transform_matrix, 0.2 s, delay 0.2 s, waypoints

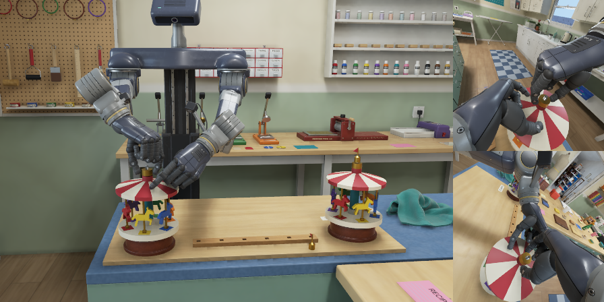R 687 -77 214, 1 3 -100, 30 95 3, 17, tips 13 24 124, 18 68 126, 7 44 70, -10 40 62, -21 41 56. L 692 -47 186, -13 -74 -66, -98 17 0, 43, tips 20 -7 125, 17 -86 126, 6 -44 70, -10 -41 62, -21 -40 56. Base. Camera 1675 21 470, -97 10 -21, 10 99 1
right matrix: -0.953 0.304 0.006 0.687 0.304 0.952 0.030 -0.077 0.003 0.030 -1.000 0.214; gripper: 0.017; thumb: 0.013 0.024 0.124; index: 0.018 0.068 0.126; middle: 0.007 0.044 0.070; ring: -0.010 0.040 0.062; little: -0.021 0.041 0.056
left matrix: -0.115 -0.985 -0.131 0.692 -0.649 0.174 -0.741 -0.047 0.752 0.000 -0.659 0.186; gripper: 0.043; thumb: 0.020 -0.007 0.125; index: 0.017 -0.086 0.126; middle: 0.006 -0.044 0.070; ring: -0.010 -0.041 0.062; little: -0.021 -0.040 0.056
base: 0.000 0.000 0.000

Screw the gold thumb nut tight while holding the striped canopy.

right matrix: -0.950 0.312 0.004 0.688 0.312 0.950 0.023 -0.077 0.003 0.023 -1.000 0.214; gripper: 0.000; thumb: 0.002 0.037 0.124; index: 0.028 0.055 0.125; middle: 0.007 0.044 0.069; ring: -0.010 0.041 0.062; little: -0.021 0.041 0.055
left matrix: -0.111 -0.985 -0.133 0.690 -0.661 0.173 -0.730 -0.049 0.742 0.007 -0.671 0.174; gripper: 0.039; thumb: 0.015 -0.009 0.125; index: 0.015 -0.084 0.126
base: 0.000 -0.001 0.000
